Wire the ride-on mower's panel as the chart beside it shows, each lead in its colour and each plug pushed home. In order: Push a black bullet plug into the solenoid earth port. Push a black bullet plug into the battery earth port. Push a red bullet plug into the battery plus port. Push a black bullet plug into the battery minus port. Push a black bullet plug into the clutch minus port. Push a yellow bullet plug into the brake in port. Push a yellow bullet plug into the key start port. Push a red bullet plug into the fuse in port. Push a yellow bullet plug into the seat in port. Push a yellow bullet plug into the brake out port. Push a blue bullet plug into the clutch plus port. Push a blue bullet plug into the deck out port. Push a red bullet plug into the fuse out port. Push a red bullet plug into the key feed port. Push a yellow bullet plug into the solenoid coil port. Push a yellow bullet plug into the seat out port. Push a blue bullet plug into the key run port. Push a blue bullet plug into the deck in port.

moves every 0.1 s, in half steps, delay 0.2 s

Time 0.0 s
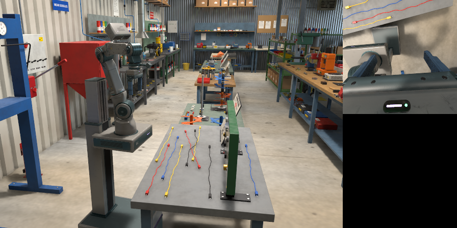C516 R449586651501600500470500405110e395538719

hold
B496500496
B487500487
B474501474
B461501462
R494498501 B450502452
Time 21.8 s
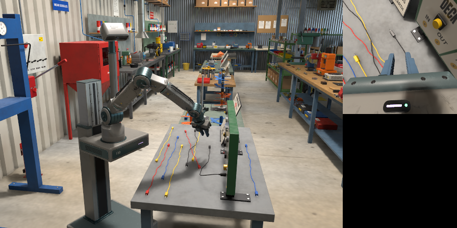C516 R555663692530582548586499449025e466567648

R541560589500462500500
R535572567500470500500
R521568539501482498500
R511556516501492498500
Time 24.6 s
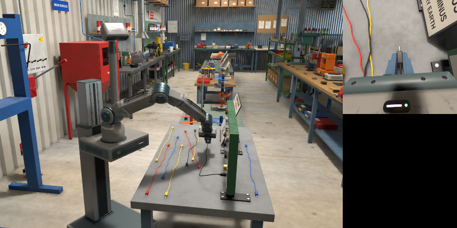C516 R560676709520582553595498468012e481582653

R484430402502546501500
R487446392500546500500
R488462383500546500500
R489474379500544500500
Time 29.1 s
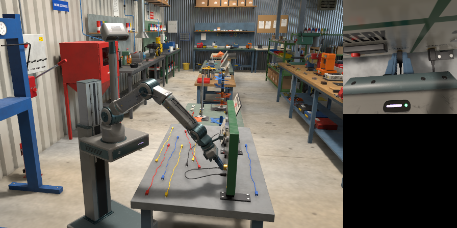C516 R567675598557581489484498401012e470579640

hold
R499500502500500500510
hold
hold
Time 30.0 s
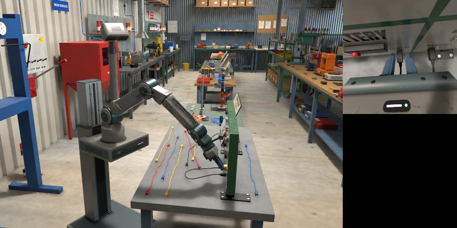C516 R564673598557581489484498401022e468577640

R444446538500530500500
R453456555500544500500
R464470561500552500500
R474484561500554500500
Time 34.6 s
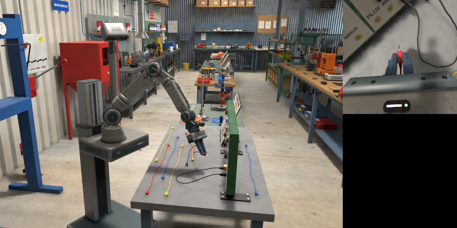C516 R548669632544581461434499425012e473561695

R530510477501450498500
R531518476503450500500
R538526476503452500500
R542528474503454500500
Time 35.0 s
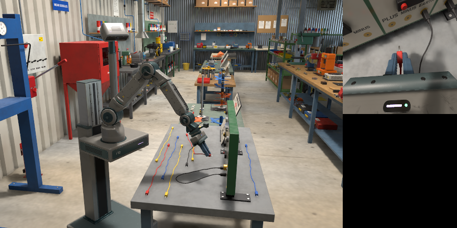C516 R555672627554581479466499406012e467560666

R543520480501468498500
R538510486501486498500
R524506498
R508504499
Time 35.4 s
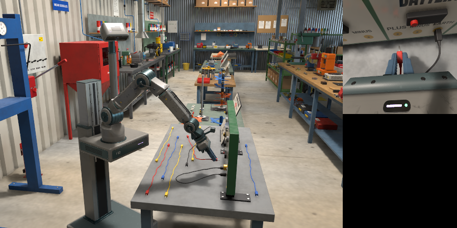C516 R562675623558581490484499401012e465569646

R501502498500500500500
hold
hold
hold
hold
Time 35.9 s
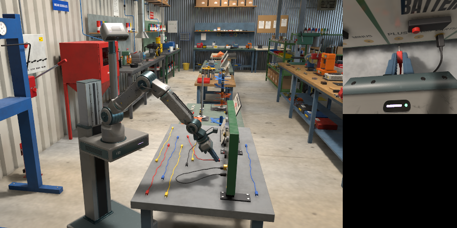C516 R564675623558581490484499401012e466570646

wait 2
R507498498
R515498496500500497500
R520498497
R518500499
R517498498
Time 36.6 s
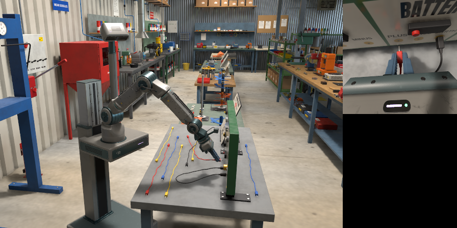C516 R566675622559580490484499401012e467571646

R517500498
R518500496
R520500497
R521500496
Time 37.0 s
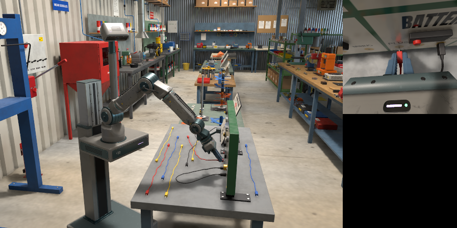C516 R569675622558581490484499401012e469573646

R521502499
R521502499
hold
R504502501
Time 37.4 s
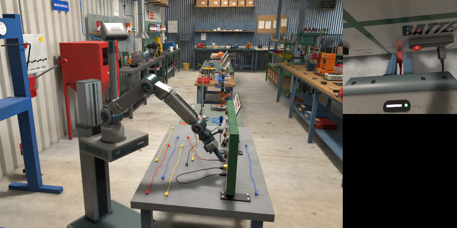C516 R571675622558581490484499401012e471574647

R496502502
R493502502
hold
R493500502
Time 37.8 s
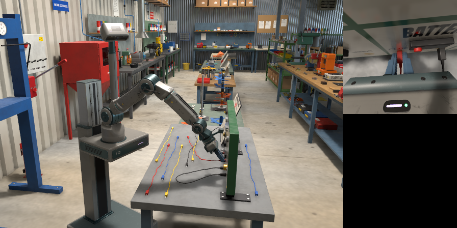C516 R571675622559580490484499401012e470574646

hold
R500498500500500500500
hold
hold
hold
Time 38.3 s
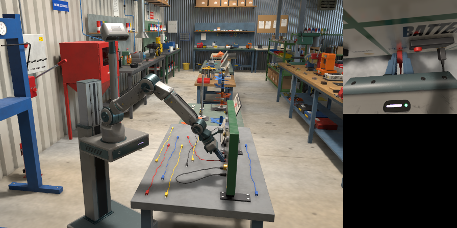C516 R571675622559580489484499401012e470574647

R499500502500500500510
hold
hold
hold
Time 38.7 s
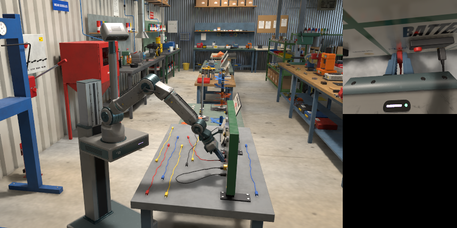C516 R571675622559580489484499401022e470574647

R498498499
R483488502
R465474506
R445456513500510500500
R431448521502524501500
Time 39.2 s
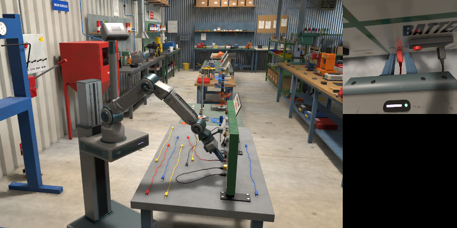C516 R569673622559580489484499401022e467570647

R433456532500536503500
R440470532500544503500
R447482530500548500500
R448488528500548500500
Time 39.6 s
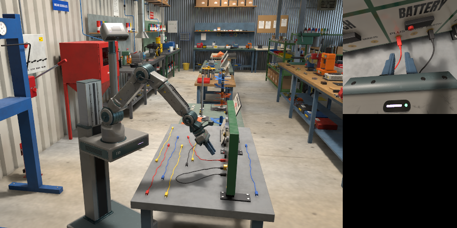C516 R554664628555581477461499408022e463556667

R449492531499548502500e513494635
R447496533500550503500
R445504533499552502500
R442508534500554500500
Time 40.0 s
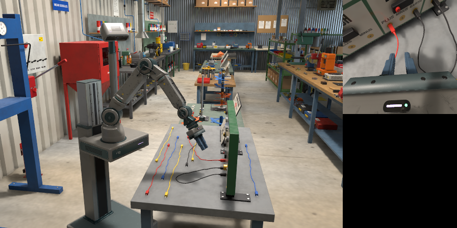C516 R543662635543581460432500427022e465554694

R445514533499552502500
R448520528499552502500
R455526526499552502500
R458532526500552500500
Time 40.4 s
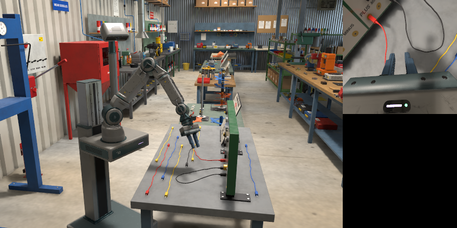C516 R532664641528581449412500453022e467561719

R464544521500550500500
R472558517500548500500
R482562511499538502500
R490556507499522502500
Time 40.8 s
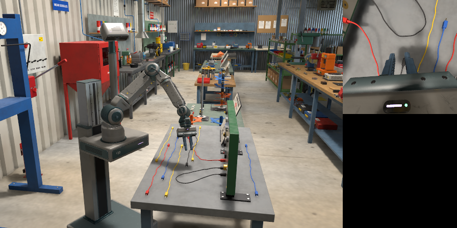C516 R524672646507582443401501489022e473574733

R496538502500510500500
R497518500
hold
hold
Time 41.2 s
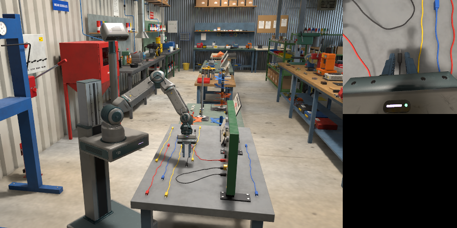C516 R522683647498581442400501504022e477582735

hold
R502516497500506500500
R504532495500514500500
R505542496500512500500
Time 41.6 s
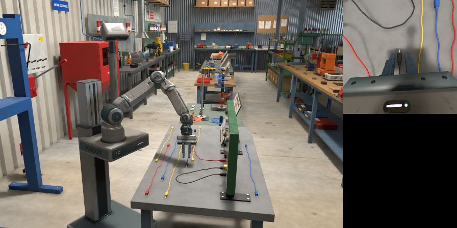C516 R522684647497581442400501506022e478583735

R503542500500506500500
R500534500
R500522500
R500510500
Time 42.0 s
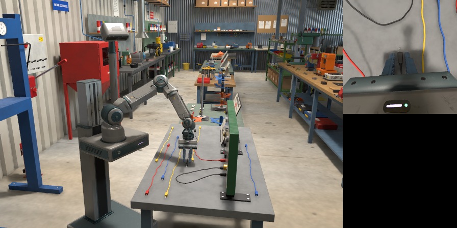C516 R523692646494581442401500512022e482591735

hold
R500502500501500498478
hold
R500502500
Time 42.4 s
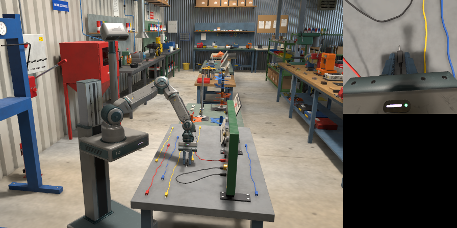C516 R523693646494581442401501512021e483591734

hold
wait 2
R501476498502498501500
R502448497502492501500
R507422488500478500500
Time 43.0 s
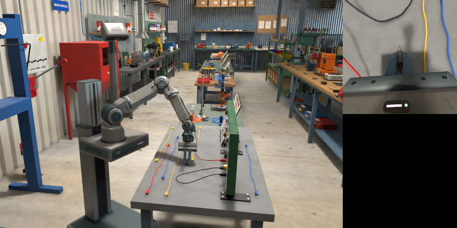C516 R523693647494582443401501511012e482590734

R516412479498462499500
R523418473500454500500
R527430468500450500500
R531446466499448502500
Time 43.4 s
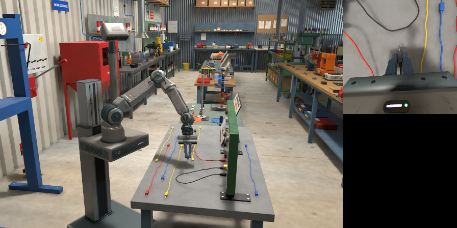C516 R525677644506582443400501491012e474573728

R535460464500448500500
R537474461500448500500
R537484458500448500500
R537496461501452498500
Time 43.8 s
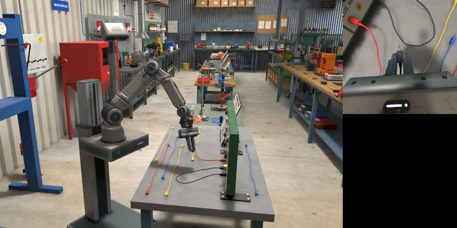C516 R533666635529582450413500450012e469560710

R537504461501454498500
R537512461501456498500
R536518462501456498500
R535522464500456500500
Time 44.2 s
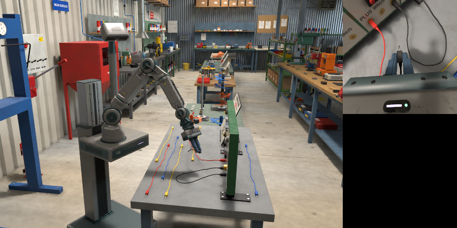C516 R540666627542581460432499426012e466555685

R536526462502458501500
R538528463503458500500
R546530459503456500500
R557530458501454498500
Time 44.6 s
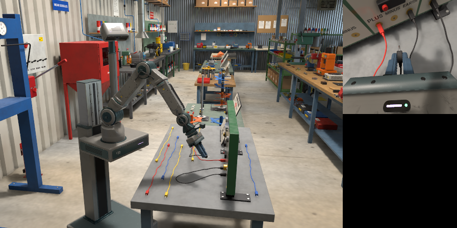C516 R548670619552582475458499409012e462560656

R555522467501468498500
R547510481501486498500
R530504497
R512504501
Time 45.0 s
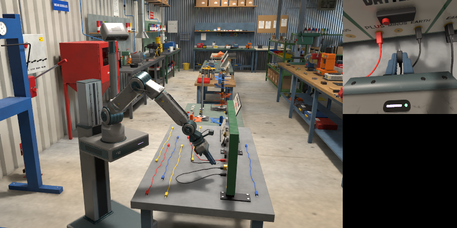C516 R559675611557581490484499401012e460573635

R501502498
hold
hold
R506500499500500497500
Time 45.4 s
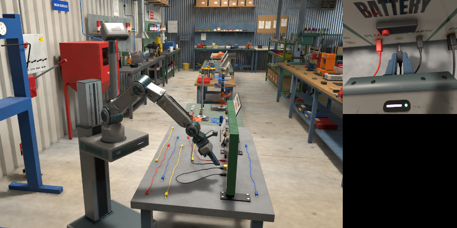C516 R562675611558581490484499401012e461574635

R515498496500500493500
R521500496
R518502496500500497500
R517500498
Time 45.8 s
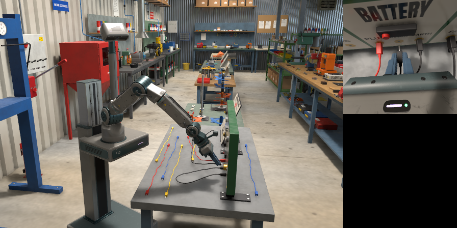C516 R565675610560579490484500401012e461576634

R517498498
R518500496
R521500496
R521500496
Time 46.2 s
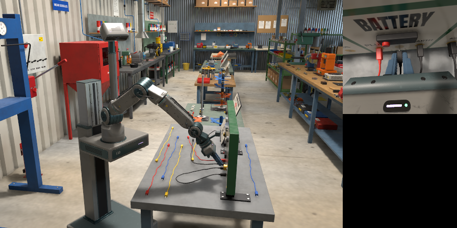C516 R567675610560579490485499401012e463578634

R522500497
R521502496
R516502499
R507502500
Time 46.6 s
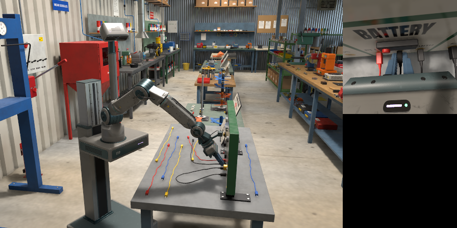C516 R569675610559580490485499401012e465579634

R499502502
R496502502
hold
R496500502
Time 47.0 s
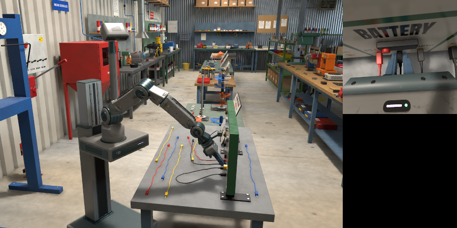C516 R569675610561579490484499401012e464578635

R497500500
R500500500500500500500
hold
hold
hold
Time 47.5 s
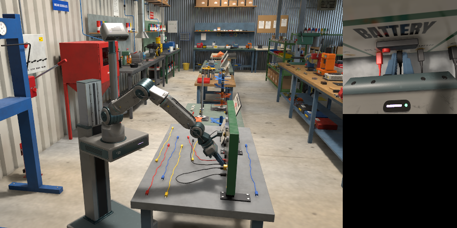C516 R569675610561579489484499401012e464578635

R499500502500500500510
hold
hold
R487488500
R470474503
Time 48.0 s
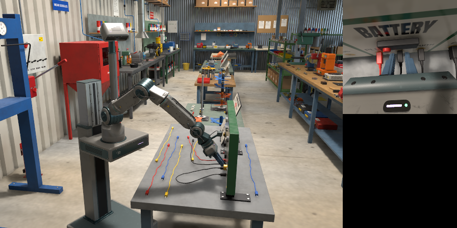C516 R569675610561579489484499401022e464578635

R455460526502492501500
R449452557502482501500
R455454586500472503500
R466464610500462503500
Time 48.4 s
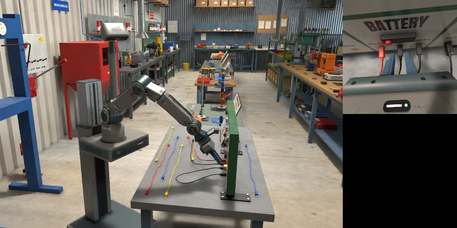C516 R562669614561579492488499401022e456570635

R476474620500458503500
R480482623502458501500
R482484627500456500500
R483488628500456500500
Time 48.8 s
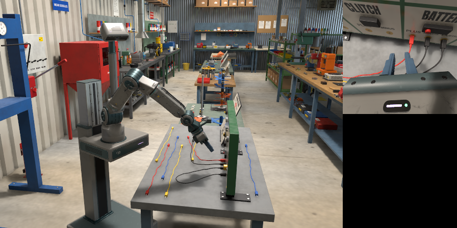C516 R555662640559580510518499402022e448564635

R484490626502458501500
R483494625500458503500
R480494625499458502500
R478496624500458500500
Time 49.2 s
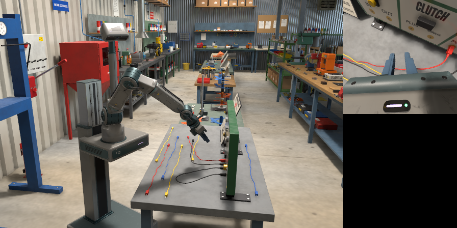C516 R551660664554580525544499410022e448565635

R477500623502458501500
R477504623500458503500
R478506624499458502500
R478508624500458500500
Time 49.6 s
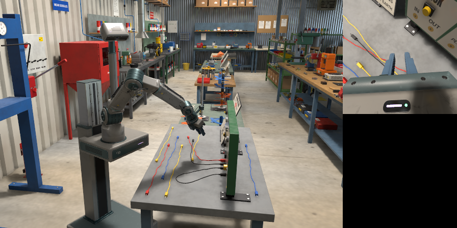C516 R546660693541581541572499431022e454567636

R478514621500456500500
R479522620500456500500
R482532619500458500500e572554527
R483542618500458500500e576562535
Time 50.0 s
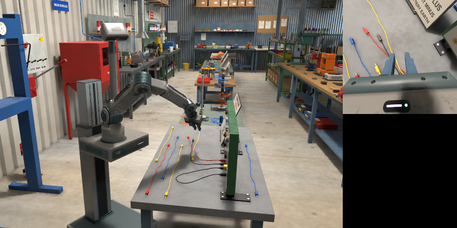C516 R542662717528582551589499454022e466574641

R487556600500464500500
R489570580500470500500
R494568551500480500500
R497558523
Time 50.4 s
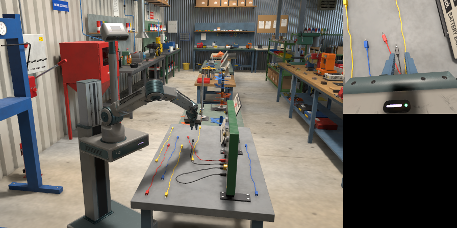C516 R539674742510582556599499483022e482587649

R500536507500498500500
hold
R498502499
R498500499
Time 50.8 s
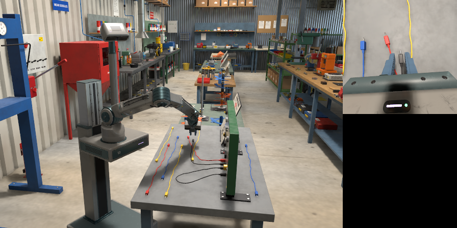C516 R539683745508582557599499488022e486593652

hold
R501510498
R501526498500502500500
R500538500
